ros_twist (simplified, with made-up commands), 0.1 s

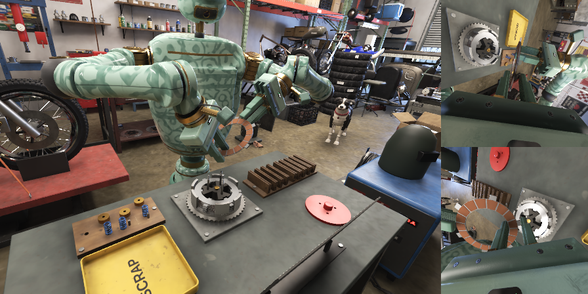R 517 -89 1059, -11 57 -81, 64 -58 -50, 27. L 465 5 1121, 18 -79 -58, 11 -57 81, 20. Base. Camera 951 -299 1304, -81 39 -43, 40 91 6

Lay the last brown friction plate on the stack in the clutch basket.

right_twist: {linear: {x: 0.004, y: -0.010, z: -0.018}, angular: {x: -0.18, y: -0.04, z: 0.00}}
right_gripper: {position: 0.000}
left_twist: {linear: {x: 0.051, y: 0.162, z: -0.017}, angular: {x: 0.39, y: 0.08, z: 0.01}}
left_gripper: {position: 0.020}
cmd_vel: {linear: {x: 0.000, y: 0.000}, angular: {z: 0.00}}
